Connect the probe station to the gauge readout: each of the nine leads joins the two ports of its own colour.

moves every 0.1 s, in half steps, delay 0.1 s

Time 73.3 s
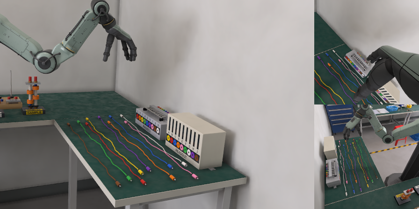C515 R459565700500600500574500568115t519487648i527625649m505626650r484626645e383572677

hold
Rm500498500
Ri497500500m500477498r500488501
Ri495500500m501448482r500451492
Ri493500499m502436455r502430465
Rm502455450r503442438
Rm502481465r503474446
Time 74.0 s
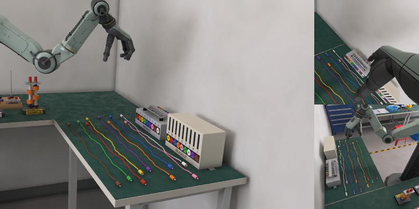C515 R459565700500600500574500568086t519487647i521622649m506562618r484562623e383572677

Rm501496487r501495471
Rm500498492r500500491
Ri500501500m500500494
R494506509498494498500t500503501i500497500m500500496
R484516522495488495500t500507501i500493500
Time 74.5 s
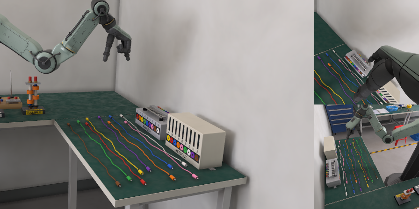C515 R459565700500600500573500568081t520487648i520621650m508553590r486549580e383572677

R471530538491478490500t500510501i500491500
R463542550488468486500t500511500i500491500
R451552561487462482500t500510500i500490500
R442556569485456479500t500510500i500490500
R433558572486452475500t500510500i500489500
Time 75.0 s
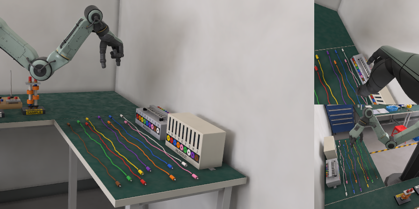C515 R449576713515599492552499586058t520502649i520605650m508553590r486549580e375582683

R425554570490450474500t500511500i500489500
R418548565492450474500t500511500i500489500
R413544560494450475500t500510500i500490500
R407538555498450473500t500510500i500490500
R402534552500450474500t500510500i501489500
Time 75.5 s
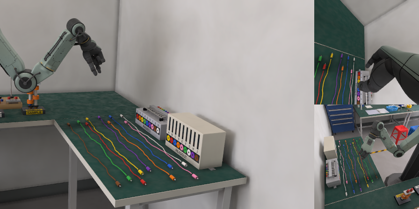C515 R428589732543590497506500600033t520519649i520589650m508553590r486549580e355599690

R397528547504450474500t500510500i501489500
R391522544506450475500t500510500i500495500
R394516539508454477500t500510500i500495500
R403512532510458479500t500501499i500496499
R418508527509466483500t500506498i501489498m500500497r500500498
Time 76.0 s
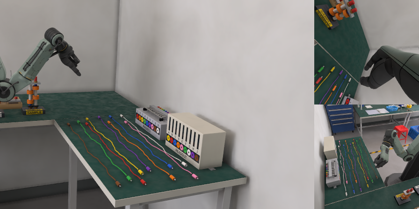C515 R400594745561576525462501592012t520534649i521577650m508553590r486549580e329611688

R434506521508472487500t500502500i500499500m500500499r500499500
R451506516508478491500m500500501r500500501
R466504510505484495500t500502501
R481502507502490498500t500504499i500496499m500499500r500501500
Rt501510497i502489497m500499496r500500496
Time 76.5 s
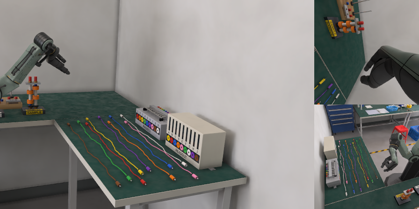C515 R385595751561567542443501582008t520537649i521574650m508553590r486548580e315615684

Rt499500500i500501500m500500499r500499500
Rt499497501m500501501r500500501
Rr500500502
Rt500498501 B496500503
B487500509
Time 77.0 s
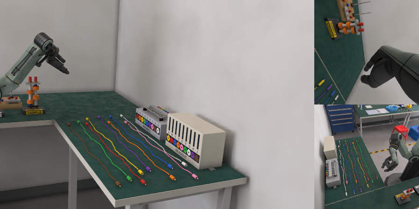C515 R385595751560567543442500581006t519538648i521574650m508553589r486548580e315615684

B480500515
B481500514
hold
B498500502
B499500501
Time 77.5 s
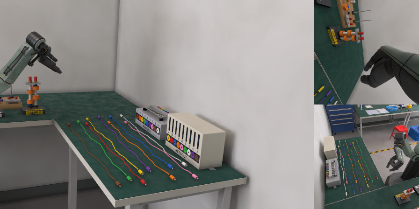C515 R375595749559567545439500579007t519537649i521574650m508553589r486548580e309615680

hold
B497500502
B495500503
B494500504
B495500504
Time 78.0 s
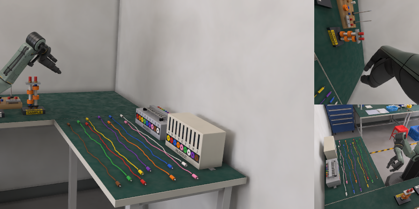C515 R374595749559567546438500579007t519537649i521574650m508553589r486548580e308615679

B494500505
B493500505
B492500506
B491500506
B491500507
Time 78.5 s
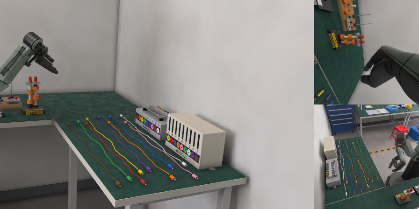C515 R370595748558567547437500577007t519537649i521574650m508553589r486548580e305615677

B491500507
B490500507
B489500507
B489500508
B490500508
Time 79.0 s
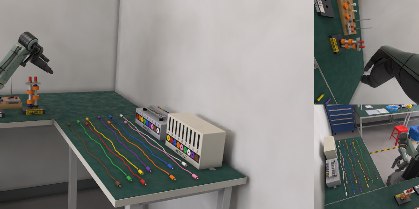C515 R364595747556567548435500576007t519537649i521574650m508553589r486548580e300615674

B490500508
B490500507
B489500507
B489500507
B490500508
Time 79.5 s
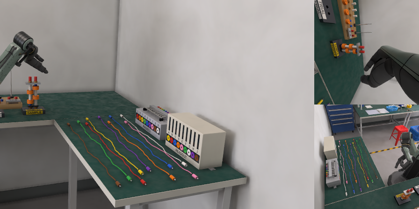C515 R357596745555567550433500574007t519537649i521574650m508553589r486548580e296615671

B491500507
B491500507
B491500506
B492500506
B492500505
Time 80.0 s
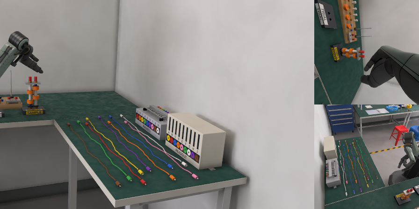C515 R351595743554567551431500572007t519537649i521574650m508553589r486548580e292615667

B493500505
B494500505
B495500504
B495500503
B496500502
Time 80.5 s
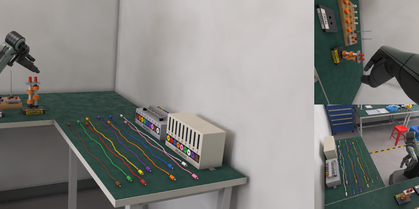C515 R347595742553567552429500571007t519537649i521574650m508553589r486548580e289615665

B497500502
hold
hold
hold
hold
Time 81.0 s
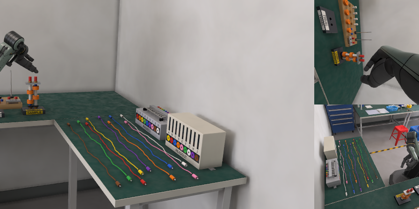C515 R346595742552567553429500570007t519537649i521574650m508553589r486548580e288615664

hold
hold
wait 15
R500510500e500510500
R500528500e500528500
R500540500e500540500
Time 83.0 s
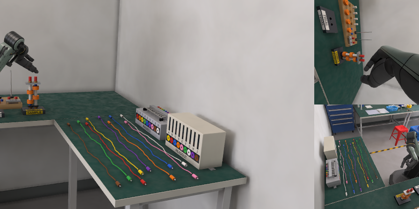C515 R346596742552567553429500570007t519537649i521574650m508553589r486548580e288616664

R500542500e500542500
R500538500e502540500
R500526500e504530503
hold
hold
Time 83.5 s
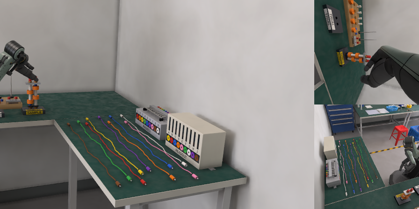C515 R346607742552567553429500570007t519537649i521574650m508553589r486548580e288626664

hold
hold
hold
B500500496
B501500489
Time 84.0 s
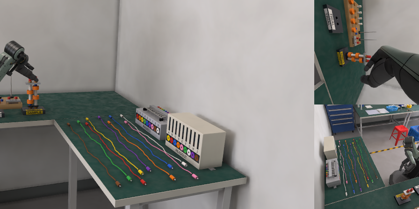C515 R346607742552567553429500570007t519537649i521574650m508553589r486548580e288626664

B501500480
B501500470
R502500498 B502500462
B503500455
B503500449
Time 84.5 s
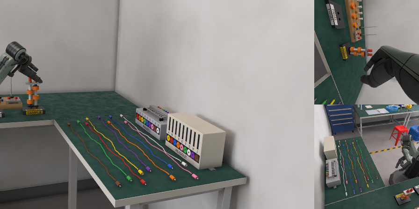C515 R355607734557567548436500576007t519537649i521574650m508553589r486548580e291627662

B502500444
B503500440
B503500437
B503500436
B503500436
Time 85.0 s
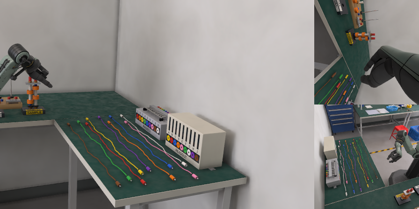C515 R375607712566567534454500589007t519537649i521574650m508553589r486548580e296626656

B504500437
B503500440
B503500444
B503500449
B502500455
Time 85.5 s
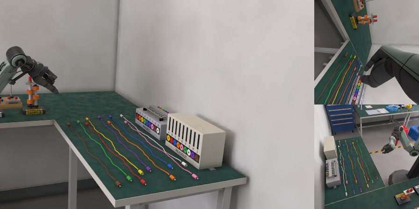C515 R390607685572567518476500597007t519537649i521574650m508553589r486548580e300626649

B502500463
B502500471
B501500479
R500500502 B500500488
B501500495
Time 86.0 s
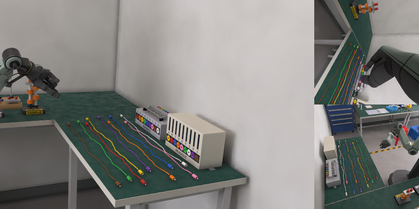C515 R395607668574567508489500599007t519537649i521574650m508553589r486548580e302626644

B505500493
B511500485
B517500475
B522499465
B527499457
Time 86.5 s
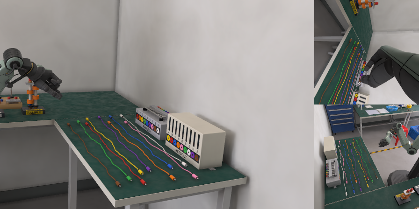C515 R400606663574567504494500600007t519537649i521574650m508553589r486548580e306627643

R500500498 B532498452
B536498446
B539498442
B541498439
B543497436
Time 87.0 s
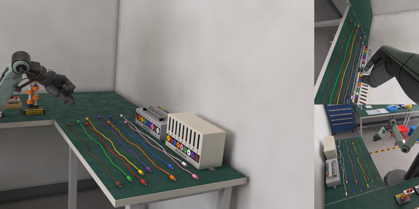C515 R420607638574567490513500599007t519537649i521574650m508553589r486548580e323627638

R500500498 B543497435
B542497438
B540498441
B538498444
B535498448
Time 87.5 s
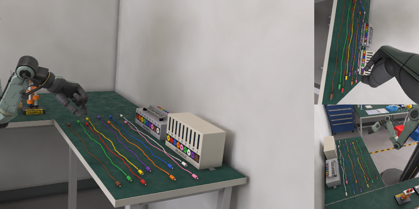C515 R437607603569567473537500593007t519537649i521574650m508553589r486548580e343626626

B532498453
B527499461
B521499470
R497498504 B515499478
B509499486
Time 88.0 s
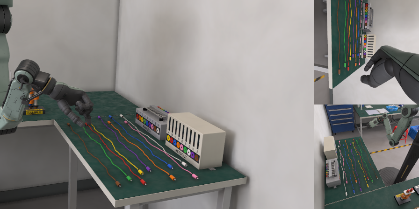C515 R445607576563567461552500585007t519537649i521574650m508553589r486548580e356626615

R499498504 B504499495
B507499504
B518500513
B531500524
B541501532
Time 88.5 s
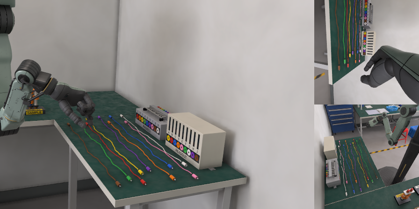C515 R448606574563567461553500585007t519537649i521574650m508553589r486548580e361627612

B548501538
B553502540
B555502541
R500500502 B553502540
B548502537
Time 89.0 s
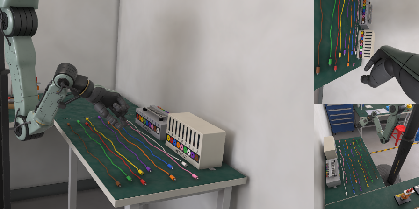C515 R481606580568567469541500591007t519537649i521574650m508553589r486548580e388626607

B542502532
B533501524
B521501515
R496498499 B509500507
B501500503
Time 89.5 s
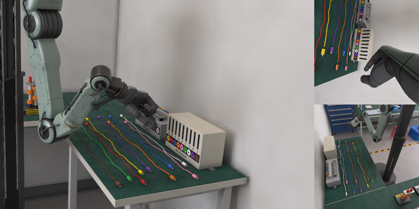C515 R506607589570567477531500595007t519537649i521574650m508553589r486548580e410627605

B499500506
B500500513
B500500520
B500500526
B500500532
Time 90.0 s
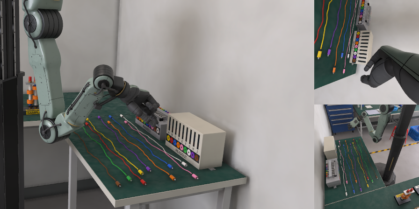C515 R507607594571567480527500596007t519537649i521574650m508553589r486548580e411627607

R498498502 B500500538
B500500543
B500500547
B500500552
B500500556
